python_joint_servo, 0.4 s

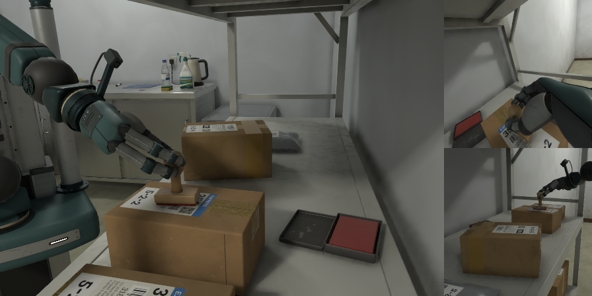R joints -25 -10 126 2 67, 516 251 1055, 31 75 -58, 92 -38 0, 27, tips 15 24 124, 24 66 125, 7 66 125. Torso joints 457. Camera 949 78 1206, -83 49 -28, 52 85 -4
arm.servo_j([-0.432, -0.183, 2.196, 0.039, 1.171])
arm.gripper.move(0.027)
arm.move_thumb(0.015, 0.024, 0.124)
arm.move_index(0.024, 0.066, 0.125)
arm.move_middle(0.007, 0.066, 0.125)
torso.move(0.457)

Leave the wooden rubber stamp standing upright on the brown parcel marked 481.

arm.servo_j([-0.455, -0.215, 2.166, 0.094, 1.174])
arm.gripper.move(0.010)
arm.move_thumb(0.016, 0.038, 0.122)
arm.move_index(0.023, 0.063, 0.124)
arm.move_middle(0.007, 0.064, 0.123)
